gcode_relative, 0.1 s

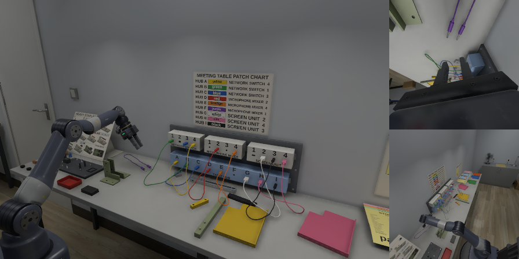R 685 -34 157, 14 -52 -84, 97 24 1, 30. Base. Camera -264 -902 640, 85 45 -29, 47 -89 -1

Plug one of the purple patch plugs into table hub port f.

G91 G1 X3.3 Y1.6 Z-18.0 A0.2 B0.0 C-4.1 S29.7
